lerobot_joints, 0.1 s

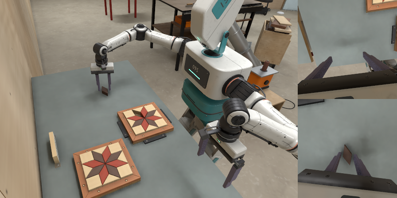R joints 103 47 -107 77 -80 85 -50, 544 -337 894, 0 0 -100, 97 -22 0, 52. L joints 126 87 -97 112 -77 115 32, 329 440 1027, 0 0 -100, 7 -100 0, 128. Torso joints 308. Base. Camera 726 740 1657, -32 -72 -62, -92 38 4
{"right_j1.pos": 102.7, "right_j2.pos": 47.5, "right_j3.pos": -106.9, "right_j4.pos": 76.6, "right_j5.pos": -80.0, "right_j6.pos": 85.0, "right_j7.pos": -49.6, "right_grip.pos": 41, "left_j1.pos": 125.7, "left_j2.pos": 86.7, "left_j3.pos": -97.2, "left_j4.pos": 111.9, "left_j5.pos": -76.6, "left_j6.pos": 115.3, "left_j7.pos": 32.0, "left_grip.pos": 100, "t1.pos": 308.3, "forward.pos": 0.0, "left.pos": 0.0, "turn_left.pos": 0.0}

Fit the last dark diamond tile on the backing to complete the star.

{"right_j1.pos": 102.4, "right_j2.pos": 47.5, "right_j3.pos": -106.9, "right_j4.pos": 76.8, "right_j5.pos": -80.2, "right_j6.pos": 84.6, "right_j7.pos": -49.5, "right_grip.pos": 41, "left_j1.pos": 125.7, "left_j2.pos": 86.7, "left_j3.pos": -97.2, "left_j4.pos": 111.9, "left_j5.pos": -76.6, "left_j6.pos": 115.3, "left_j7.pos": 32.0, "left_grip.pos": 100, "t1.pos": 308.4, "forward.pos": 0.0, "left.pos": 0.0, "turn_left.pos": 0.0}
